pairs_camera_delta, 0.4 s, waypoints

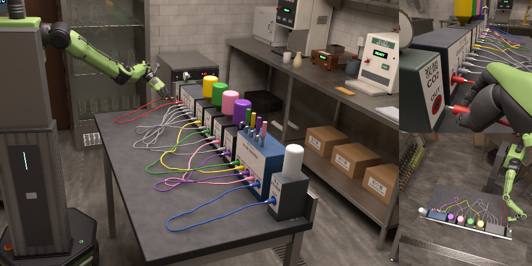R -177 -204 2232, 50 74 45, 34 30 -89, 4, tips 15 33 124, 16 59 126, 7 45 63, -11 43 55. Base. Camera 845, 4 -90 -42

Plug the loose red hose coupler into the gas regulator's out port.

position x=+12 y=-3 z=+3 rotation rx=+0.0 ry=+0.1 rz=-0.2 grip=-4 thumb thumb_x=+1 thumb_y=+9 thumb_z=-3 index index_x=+2 index_y=-9 index_z=-3 middle middle_x=+0 middle_y=+0 middle_z=+1 ring ring_x=+0 ring_y=-1 ring_z=+0 | base forward=+0 left=+0 turn_left=+0.0
